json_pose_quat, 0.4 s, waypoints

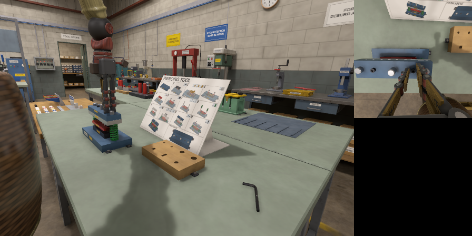R 479 80 1030, 0 0 -100, -22 -98 0, 21. Base. Camera 57 -518 1178, 81 53 -26, 55 -83 2
{"arm": {"position": [0.479, 0.080, 1.030], "rotation": [0.001, -0.994, 0.111, -0.002], "gripper": 0.021}, "base": [0.000, 0.000, 0.000]}

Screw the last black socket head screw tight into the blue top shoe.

{"arm": {"position": [0.480, 0.080, 1.029], "rotation": [0.001, -0.995, 0.095, -0.002], "gripper": 0.000}}
